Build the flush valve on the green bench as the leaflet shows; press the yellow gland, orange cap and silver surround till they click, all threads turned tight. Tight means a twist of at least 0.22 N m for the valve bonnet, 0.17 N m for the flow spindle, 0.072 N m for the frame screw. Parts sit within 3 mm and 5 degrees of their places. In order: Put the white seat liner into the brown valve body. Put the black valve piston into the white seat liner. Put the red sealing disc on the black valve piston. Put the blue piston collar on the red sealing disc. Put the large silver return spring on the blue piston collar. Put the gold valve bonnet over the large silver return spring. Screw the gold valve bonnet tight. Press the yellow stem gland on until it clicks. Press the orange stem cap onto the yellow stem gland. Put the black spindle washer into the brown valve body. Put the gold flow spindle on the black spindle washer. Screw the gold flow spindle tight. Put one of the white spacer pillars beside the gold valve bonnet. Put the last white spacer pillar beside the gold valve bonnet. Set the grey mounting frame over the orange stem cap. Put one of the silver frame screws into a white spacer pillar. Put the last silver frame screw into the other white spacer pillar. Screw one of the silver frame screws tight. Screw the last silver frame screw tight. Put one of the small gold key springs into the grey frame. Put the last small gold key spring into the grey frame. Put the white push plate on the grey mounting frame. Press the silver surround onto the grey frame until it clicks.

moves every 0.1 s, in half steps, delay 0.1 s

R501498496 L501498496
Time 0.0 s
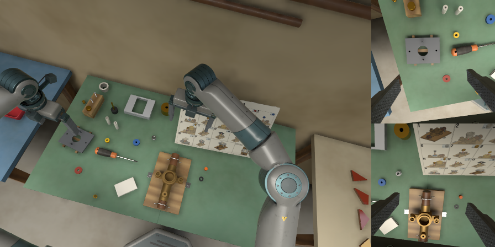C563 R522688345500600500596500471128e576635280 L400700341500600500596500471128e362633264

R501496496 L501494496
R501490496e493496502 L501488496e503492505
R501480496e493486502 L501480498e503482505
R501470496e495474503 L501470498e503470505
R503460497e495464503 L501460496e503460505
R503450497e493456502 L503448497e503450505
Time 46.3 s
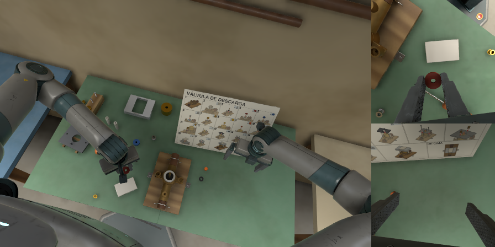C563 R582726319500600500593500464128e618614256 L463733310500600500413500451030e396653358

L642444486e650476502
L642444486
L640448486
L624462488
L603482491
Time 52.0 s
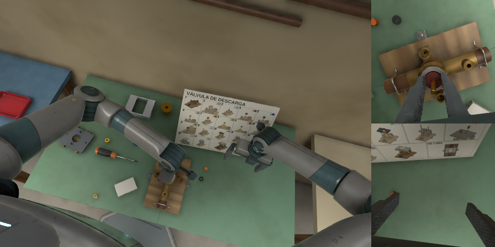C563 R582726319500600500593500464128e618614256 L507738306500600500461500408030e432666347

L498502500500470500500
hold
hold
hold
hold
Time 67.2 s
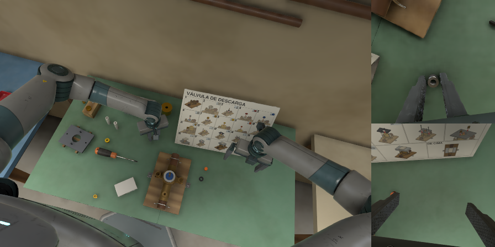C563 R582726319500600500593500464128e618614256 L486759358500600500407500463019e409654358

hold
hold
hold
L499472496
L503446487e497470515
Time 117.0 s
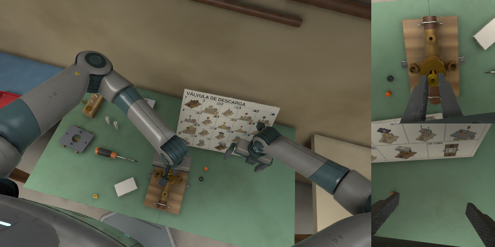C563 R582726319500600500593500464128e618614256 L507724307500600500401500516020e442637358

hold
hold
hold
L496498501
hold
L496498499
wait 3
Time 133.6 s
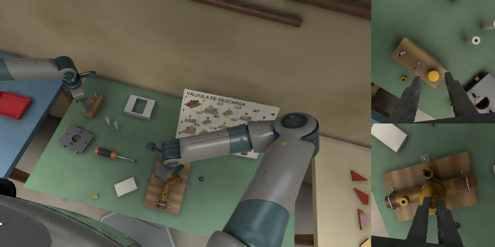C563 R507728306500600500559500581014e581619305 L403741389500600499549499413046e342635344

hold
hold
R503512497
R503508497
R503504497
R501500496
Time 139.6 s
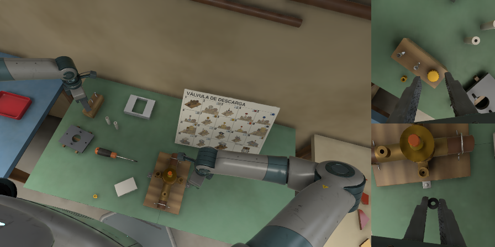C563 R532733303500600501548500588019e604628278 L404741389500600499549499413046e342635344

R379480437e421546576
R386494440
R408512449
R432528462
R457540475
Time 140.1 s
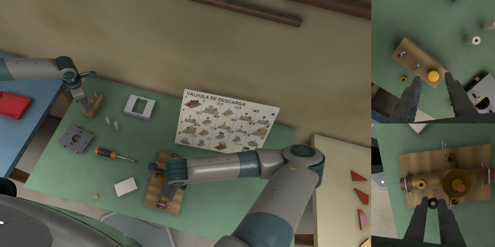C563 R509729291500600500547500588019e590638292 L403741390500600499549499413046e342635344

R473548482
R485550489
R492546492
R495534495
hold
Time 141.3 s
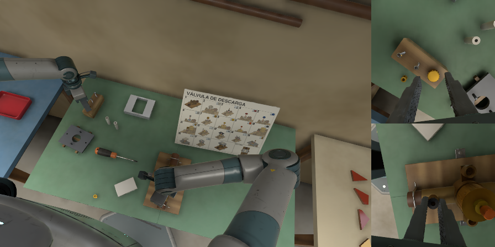C563 R502741288500600500547500588019e583649292 L403741389500600499549499413046e342635344

R503504497
R502506498
R502506498500500498511
hold
hold
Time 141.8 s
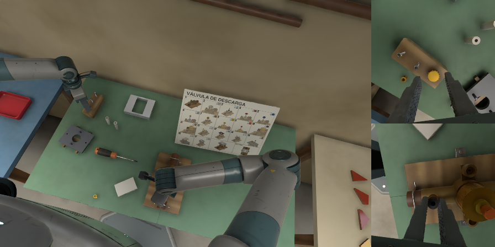C563 R502741288500600500547500588021e583649291 L403741389500600499549499413046e342635344

hold
hold
hold
R505474497 L502514498
R518450496 L501530496502500500500
R555438498e556436483 L499540496
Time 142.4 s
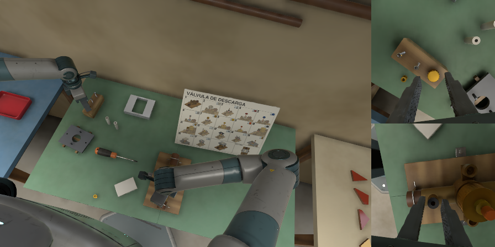C563 R503741288501600500547500588030e583649292 L403741390500600499549499413046e342635344

R593446495e590420453 L499538496
R628460495e613412421 L500524498
R644474494e618414397 L502510498500500502460
R652482494e613414384 L502502498500500502460
R652486494e604420372 L502498498500500500460
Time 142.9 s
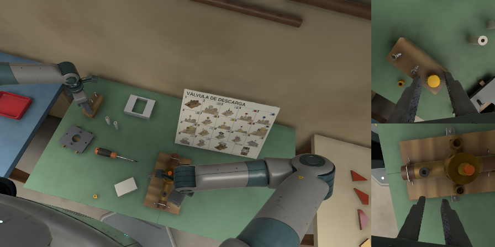C563 R520732288500600500547500588030e599635282 L403748389500600500549500413041e344638344

R653486496e594438353 L500498498
R652486494e582446346
R654488493e568444351
R655488495e553452356
R655488495e540462362
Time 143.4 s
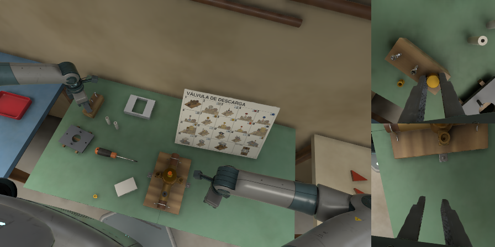C563 R551729287500600500547500588030e618622253 L403748389500600500549500413024e344638344

R653488496
R652486494
R649486495
R628488495
R600490496
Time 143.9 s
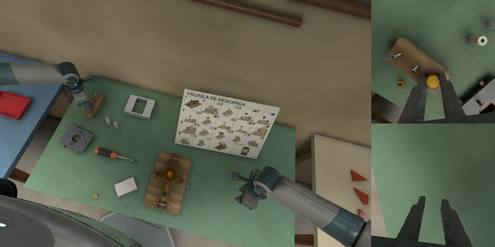C563 R581727286500600500547500588030e624614228 L404748389500600500549500413024e344638344

R563494498
hold
hold
hold
hold
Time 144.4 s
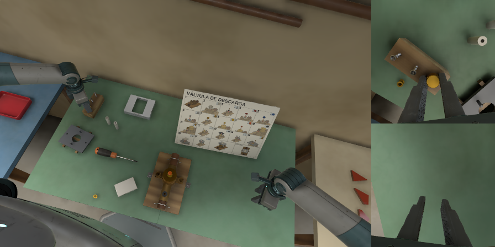C563 R594726286500600500547500588030e624612220 L404748389500600500549500413024e344638344

hold
R499498496
hold
L498498498
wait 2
L498478498
L503458493
L525448474e495476505
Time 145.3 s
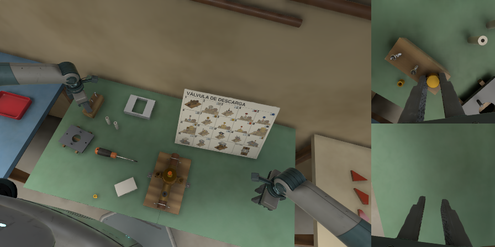C563 R595726285501600500547500588030e624612220 L403747389500600500549500413024e344638344

L550452448
L576466421
L593478403
L601486397
L603488394500500500500
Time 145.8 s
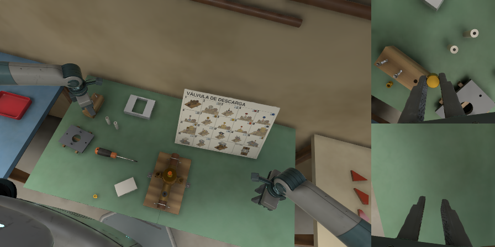C563 R594726285501600500547500588030e624612220 L413739379500600500549500413024e344636345

L603490392e555532524
L603490392e564534526
L603490392
L604488392
L604490392
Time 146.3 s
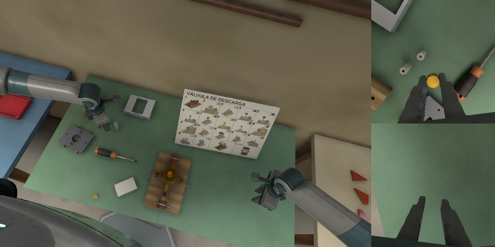C563 R595726285501600500547500588030e624612220 L434738358500600501549501413024e354642349

L604490392
L603490392e607552521
L603488392e615550519
L603488392
L603490392
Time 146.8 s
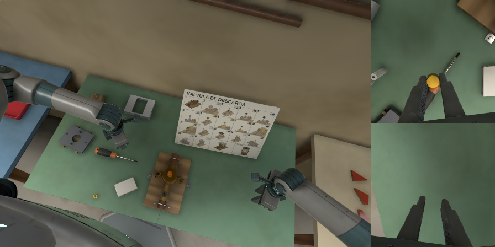C563 R595726285500600500547500588030e624612220 L455736337500600501549501413024e373653353

L603490392
L603490392
L603490392
L603490392e644546473
L603490392e646540466
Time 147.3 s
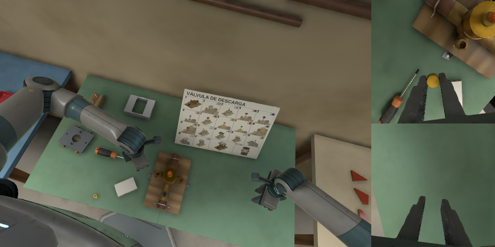C563 R595726285500600500547500588030e624612220 L475734316500600500549500413024e399664352

L603488392
L599488395
L592492401
L572502422
L547514446
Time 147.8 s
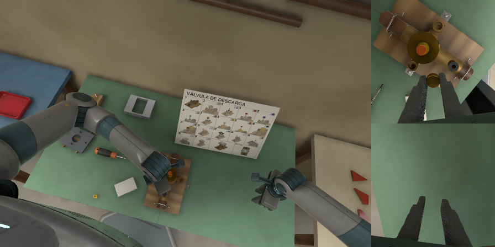C563 R595726285500600500547500588030e624612220 L496733295500600500549501413024e427672344

L524516470
hold
hold
hold
hold
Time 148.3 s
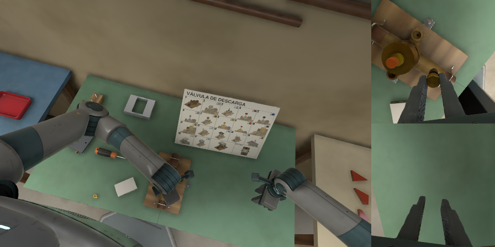C563 R595726285500600500547500588030e624612220 L502735288500600500549500413024e435675339

hold
L498500498
L498502498
L496504499500508500500
L496504499500520500500
L498502498500532500500
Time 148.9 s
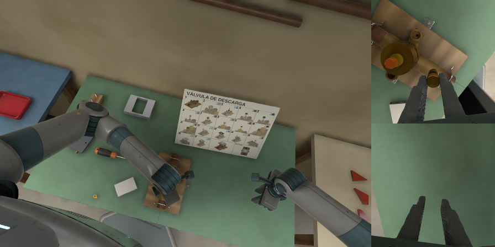C563 R595726285500600500547500588030e624612220 L502735288500600500548500412024e435675339

L498502498500540500500
L500500498500542500500
L500500498500544500500e517472519
L498500500500544500500
L498500500500544500500
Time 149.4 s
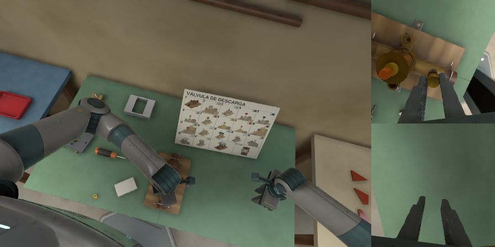C563 R595726285500600500547500588030e624612220 L502736288500600500524500403024e436671341

L496502501500544500500
L496500499500544500500
L495500497500544500500
L495500497500544500500
L498500498500544500500
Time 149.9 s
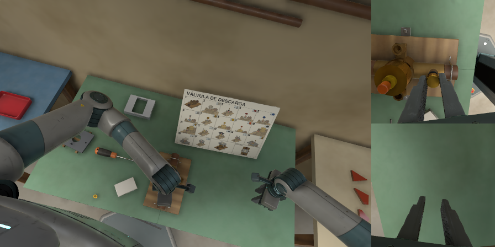C563 R595726285500600500547500588030e624613220 L502737288500600500494500400024e439667344

L498502498500542500500
L500500500500542500500
L500500500500544500500
L498500500500544500500
L496502499500544500500
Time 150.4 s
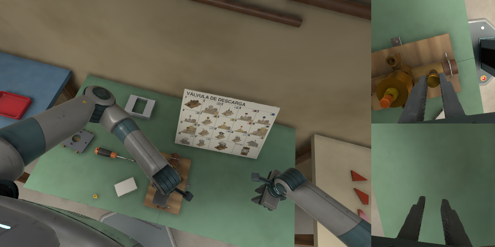C563 R595726285500600500547500588030e624613220 L502737288500600500464500407024e441662346

L498502498500544498500e515472511
L498502498500544498500
L500502498500536500500
L498504498500524500500
L498506498
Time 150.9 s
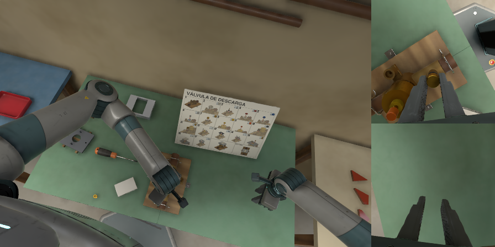C563 R595726285500600500547500588030e624613220 L502738288500600500438500421024e444657348

L498506498
L498506498
hold
hold
L500500498500542500500
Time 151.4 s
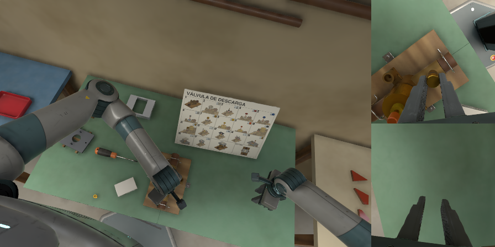C563 R595726285500600500547500588030e624613220 L502739288500600500434500424024e444657348

L500500498500584500500
L500500498500618498500
L500500498500632498500
L500500498500638498500
L500500498500640500500
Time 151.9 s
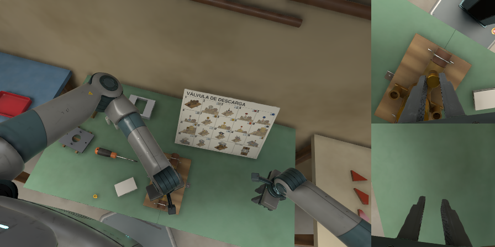C563 R595726285500600500547500588030e624613220 L502739288500600500406500467024e449649350

L500500498500640500500e554420504
L498500498500640500500
L498500498500640498500
L498500498500640498500
L498500498500636500500
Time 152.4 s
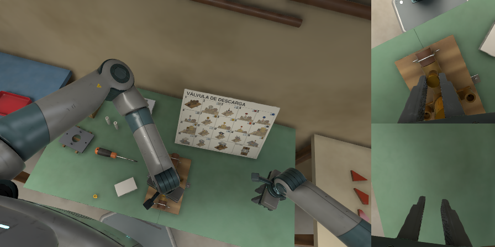C563 R595726285500600500547500588030e624613220 L502739288500600500419500558024e460634351

L498500498500632500500e536454488
L498500498500608500500e522474491
L498500498500582500500
L498500498500560500500
L498500498500550500500e504494499
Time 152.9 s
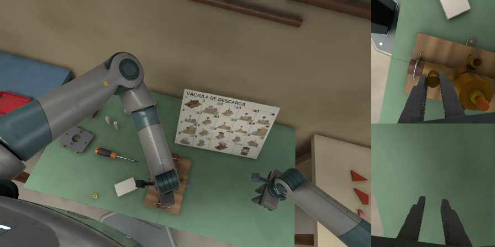C563 R595726285500600500547500588030e624612220 L502739288500600500488500599024e467625349

L498500498500544500500e493508504
L498500498500544500500
L498500498500560500500e504494499
L498500498500586500500e502498500
L498500498500564500510e478528509
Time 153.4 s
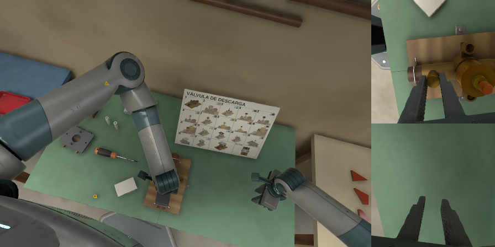C563 R595726285500600500547500588030e624612220 L502739288500600500522500597024e467624348

L498500498500496500500e454562515
L496500501500424500500e438582516
L496500501500378500500
L496500501500358500500
L498500498500352500500
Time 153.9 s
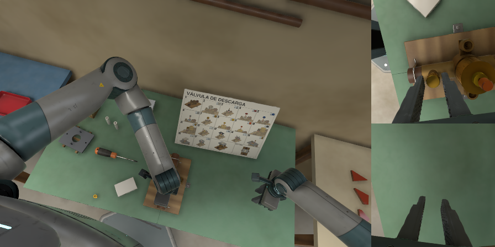C563 R595726285500600500547500588030e624612220 L502739288500600500515501599034e460634351

L498500498502352500500
L498498498502352500500
L498498498502352500500
L496498501502352500500
L496500499502352500500
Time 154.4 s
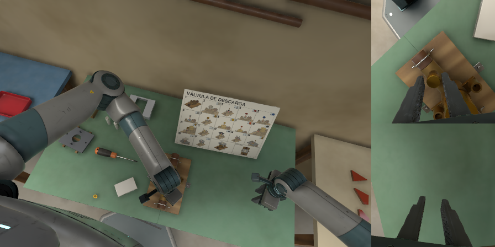C563 R595726285500600500547500588030e624612220 L502739288500600500424500565034e449650350

L498500500502350500500
L498500498500352500500e460570470
L498498500502358500500
L498498498502360500500
L498498498502358500500
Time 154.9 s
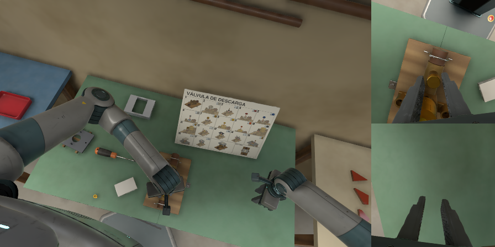C563 R595726285500600500547500588030e624612220 L502739288500600500405500469034e440665345

L498500498500356500500
L496500499500354500500
L496500499500352500500
L496500499502352500500e470572433
L498498498502352500500
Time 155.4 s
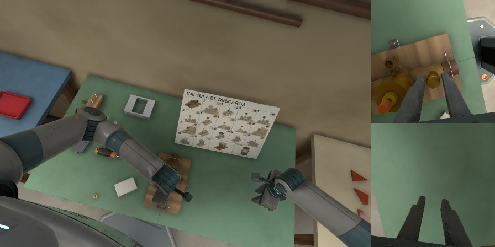C563 R595726285500600500547500588030e624612220 L502739288500600499474499404034e432680334

L498498500502352500500
L498498500500350500500
L496500499500350502500
L496500499500368502500
L496500499502410502500
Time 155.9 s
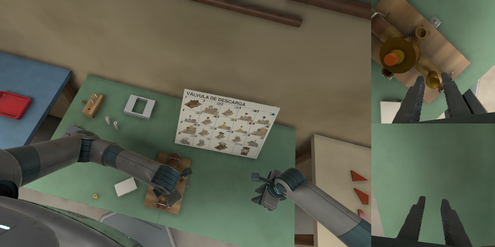C563 R595726285500600500547500588030e624612220 L502739288500600499569500428034e426695318

hold
hold
hold
hold
hold
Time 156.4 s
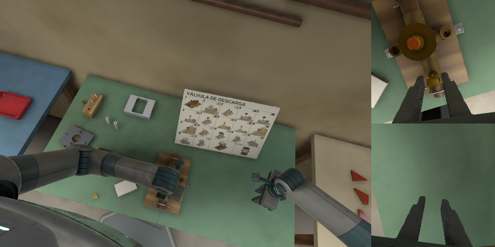C563 R595726285500600500547500588030e624612221 L502739288499600500592501460034e425699310

hold
hold
L496498499
hold
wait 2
L498500498500546498466e505478540
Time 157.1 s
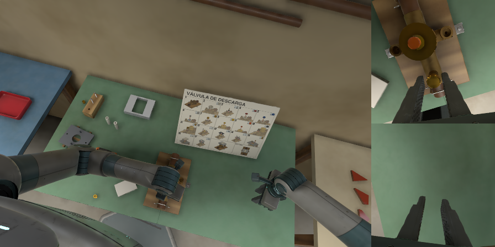C563 R595726285500600500547500588030e624612220 L502739288499600500591501460034e425699310

L498500498500590498500
L498498500500628500500
L498498500500642500500
L498498500500648500500
L498500500500648500500
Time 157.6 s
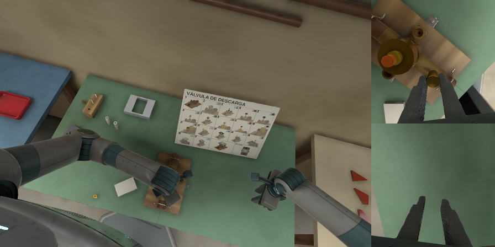C563 R595726285500600500547500588030e624613220 L502739288500600500547500412024e427692321

L498500500500650500500e534418585
L498500500500650500500
L498500498500650500500
L498500498500644500500
L498500498500620500500
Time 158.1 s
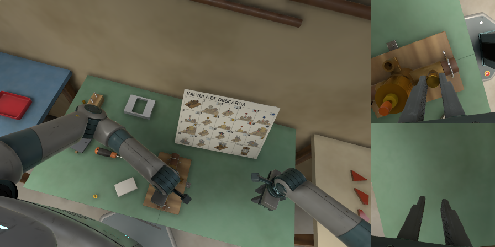C563 R595726285500600500547500588030e624612220 L502739288500600500449500414024e433677337

L498500498500590500500
L498500498500566500500
L498498498500554500500
L498498498500550500500
L498498498500554500500
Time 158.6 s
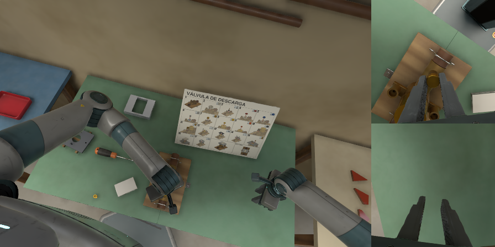C563 R595726285500600500547500588030e624612220 L502739288500600500410500456024e438667344

L498498498500580500500
L498500498500610500500
L498500498500632500500
L498500498500642500500
L498500498500646500500
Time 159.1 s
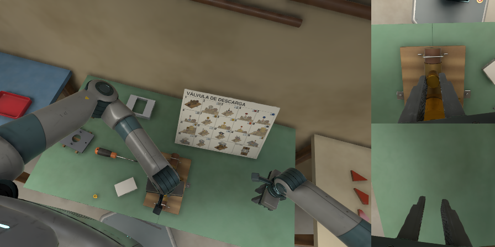C563 R595726285500600500547500588030e624612220 L502739288500600500402500520024e444657348

L496500499500648500500
L496500499500650500500
L496500499500644500500
L496500499500618500500
L496500499500588500500
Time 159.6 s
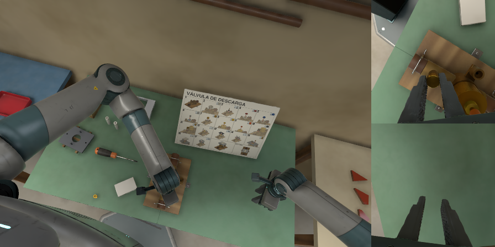C563 R595726285500600500547500588030e624612220 L502740288500600500465500594024e454641351

L496500499500566500500
L496500499500556500500
L496500499500552500500
L496500499500554500500
L496500499500578500500
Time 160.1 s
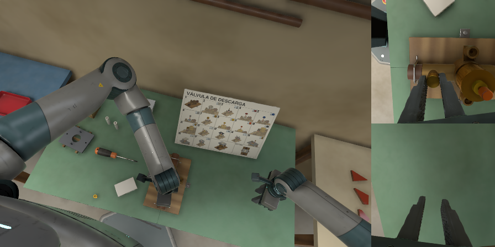C563 R595726285500600500547500588030e624612220 L502740288500600500510500599024e460633351

L496500499500592500510e533458490
L496500499500540500500e494508501
L498498498500464500500
L498498498500398500500e441578511
L496498501500368500500
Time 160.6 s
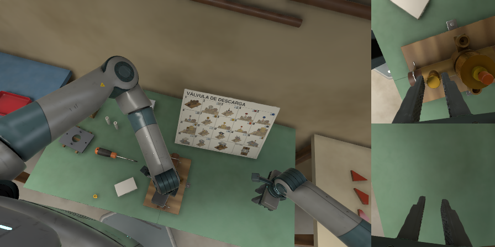C563 R595726285500600500547500588030e624612220 L502740288500600499532501595034e462631350

L496498501502356500500
L498498500502352500500
L500500500502352500500
L498500498500352500500
L498500500500352500500
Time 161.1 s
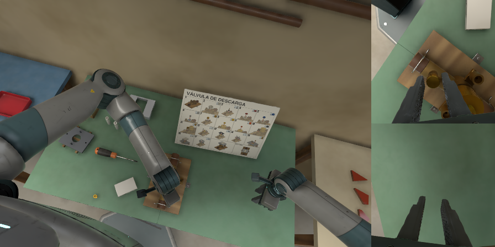C563 R595726285500600500547500588030e624612220 L502740288500600500439500579034e451647351

L496500499500352500500
L498500498502354500500
L496500499502358500500
L498498498502360500500e466566467
L498498498502358500500
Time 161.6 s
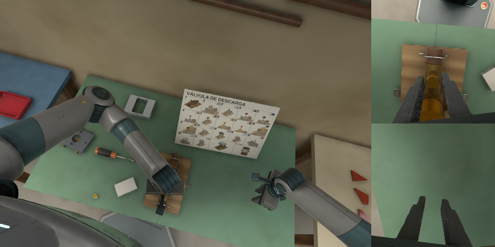C563 R595726285500600500547500588030e624612220 L502740288500600499400500491034e441663346

L498498500500354500500
L498500500500352500500
L496500501500352500500
L496500499502352502500
L496500499502352502500
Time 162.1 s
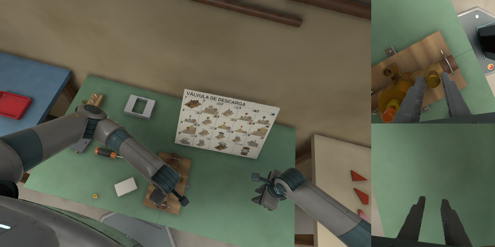C563 R595726285500600500547500588030e624612220 L502739288500600499454500411034e433677337

L498500498502350502500
L498500498500350500500
L498500498502354500500e478564415
L496500499502388500500
L496500499502434500500
